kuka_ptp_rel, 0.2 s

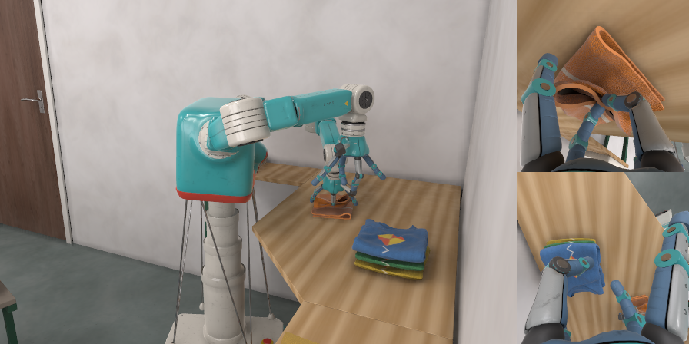R joints 88 96 -70 110 109 -96 -74, 395 -421 237, -1 0 -100, -33 94 0, 35, tips 0 -24 123, 94 0 111, 0 24 123, -95 0 110. L joints 98 1 -88 69 -90 99 -12, 404 -31 46, 5 42 -91, -12 -90 -42, 0, tips 0 8 121, 76 0 122, 0 -5 119, -75 0 121. Torso joints 368. Base. Camera 240 -1456 564, -7 96 -28, 100 7 0

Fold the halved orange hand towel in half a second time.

R: GRIP(34.7)
L: PTP_REL {A1 -0.22, A2 -0.32, A3 -0.21, A4 -0.41, A5 -0.16, A6 -0.22, A7 -0.10}
